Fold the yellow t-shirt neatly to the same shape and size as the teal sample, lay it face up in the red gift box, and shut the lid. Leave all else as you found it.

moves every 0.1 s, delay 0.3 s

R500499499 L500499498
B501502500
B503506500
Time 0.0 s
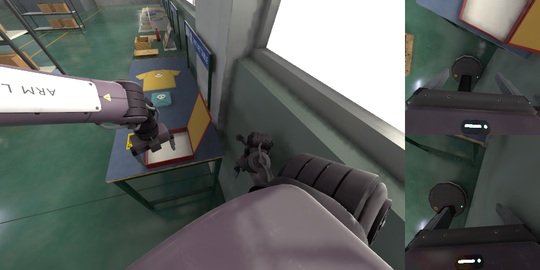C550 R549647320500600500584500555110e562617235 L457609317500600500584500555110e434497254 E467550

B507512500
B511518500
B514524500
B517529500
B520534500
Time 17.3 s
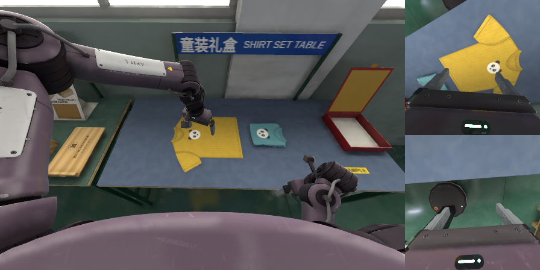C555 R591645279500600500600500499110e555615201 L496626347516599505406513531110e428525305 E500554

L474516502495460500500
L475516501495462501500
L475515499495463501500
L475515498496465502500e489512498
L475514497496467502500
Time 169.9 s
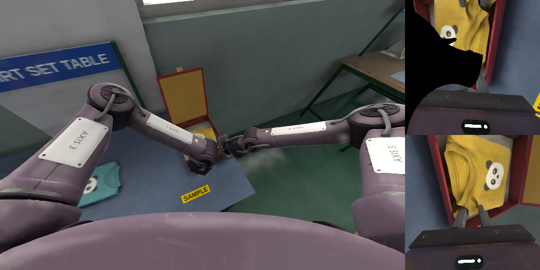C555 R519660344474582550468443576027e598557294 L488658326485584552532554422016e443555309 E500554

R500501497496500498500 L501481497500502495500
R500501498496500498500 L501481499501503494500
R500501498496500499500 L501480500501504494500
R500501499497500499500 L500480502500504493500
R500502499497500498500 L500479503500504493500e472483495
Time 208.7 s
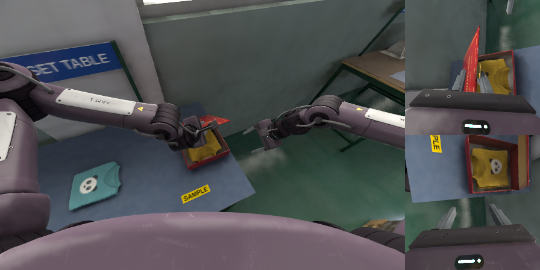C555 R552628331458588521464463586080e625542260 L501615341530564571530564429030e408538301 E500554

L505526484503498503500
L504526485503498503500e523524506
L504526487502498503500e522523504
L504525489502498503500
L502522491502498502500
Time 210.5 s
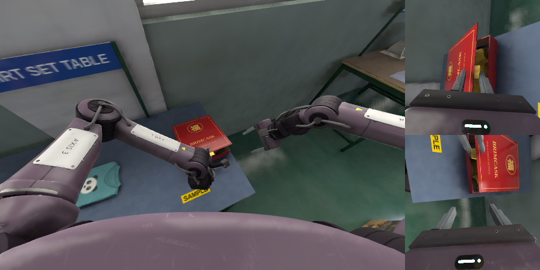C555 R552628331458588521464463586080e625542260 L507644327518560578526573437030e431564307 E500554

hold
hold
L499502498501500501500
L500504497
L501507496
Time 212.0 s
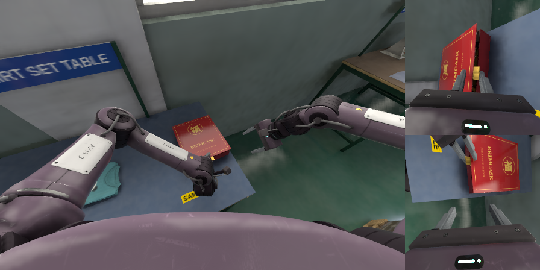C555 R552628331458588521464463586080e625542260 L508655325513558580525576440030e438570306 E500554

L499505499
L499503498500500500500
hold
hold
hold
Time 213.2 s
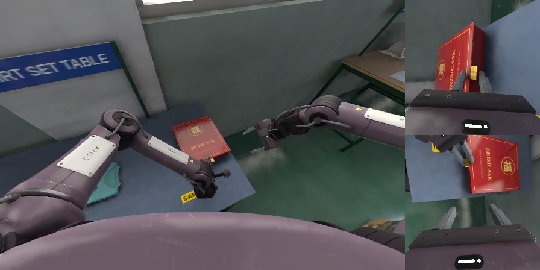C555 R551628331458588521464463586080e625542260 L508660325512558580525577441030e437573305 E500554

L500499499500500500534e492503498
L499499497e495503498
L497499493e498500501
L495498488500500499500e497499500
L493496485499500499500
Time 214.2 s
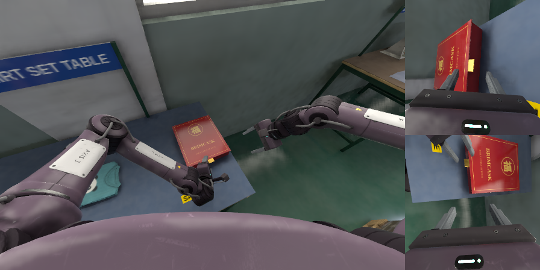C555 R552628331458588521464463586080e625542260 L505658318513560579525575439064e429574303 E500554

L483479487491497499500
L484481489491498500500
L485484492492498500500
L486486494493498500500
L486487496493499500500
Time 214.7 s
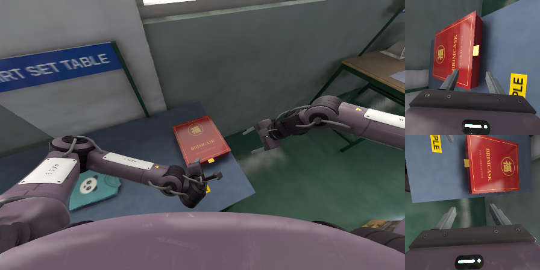C555 R552628331458588521464463586080e625542260 L496648310511572568530563428064e406584289 E500554

L485487497493499500500
L485487497493498500500
L484486498493498500500
L481485500492498500500
L478483501491498500500
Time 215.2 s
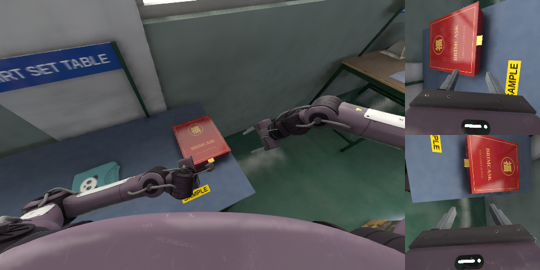C555 R552628331458588521464463586080e625542261 L488640308508583555532550420064e399608248 E500554

L475482502490497501500
L474482504489497501500
L475483506490497500500
L477485506491498500500
L481487506492498500500
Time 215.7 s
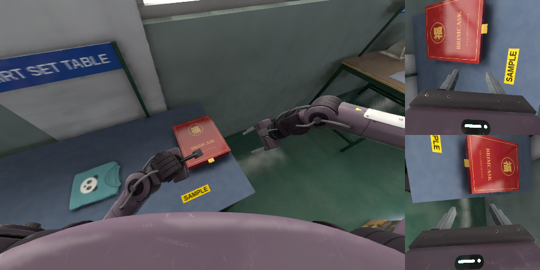C555 R552628331458588521464463586080e625542261 L476631309506592540534536413064e429620220 E500554

L486489505494498500500e518505522
L491491504496499500500e506504519
L495495502e501502513
L498498500e500500506
Le500500503
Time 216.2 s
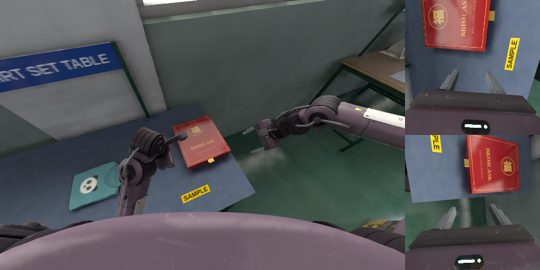C555 R552628331458588521464463586080e625542261 L465624312505596526537522410064e444622226 E500554

L499499499500500500500
hold
hold
hold
hold
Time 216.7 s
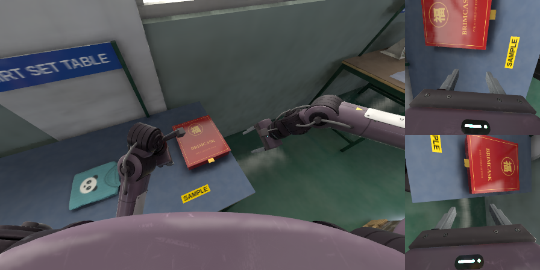C555 R552628331458588521464463586080e625542261 L465623312505597525537521410064e444622227 E500554

hold
hold
hold
hold
hold
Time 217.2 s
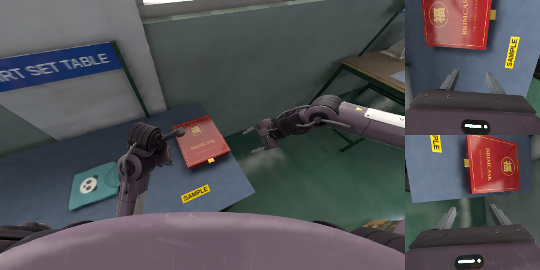C555 R552628331458588521464463586080e625542261 L465623312505597525537521410064e444622227 E500554

hold
hold
hold
hold
hold
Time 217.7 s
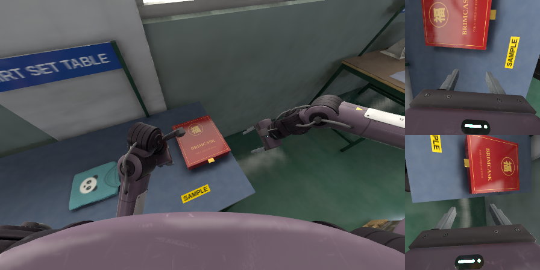C555 R552628331458588521464463586080e625542261 L465623312505597525537521410064e444622227 E500554

done
